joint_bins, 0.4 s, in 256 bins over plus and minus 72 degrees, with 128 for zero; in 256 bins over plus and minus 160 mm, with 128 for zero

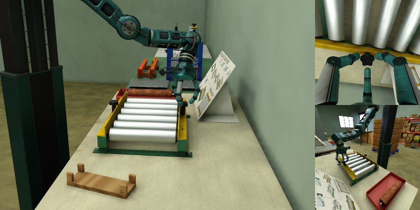R joints -45 41 43 -33 -107 -58, 450 293 145, 0 0 -100, -17 98 0, 44, tips 0 -30 153, 26 15 153, -26 15 152. Torso joints 834. Base. Camera 1078 -813 551, -53 78 -32, 82 57 1

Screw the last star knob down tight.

128 127 133 127 124 125 77 128 127 128 128 128 128 128 128 128 128 128 128 128
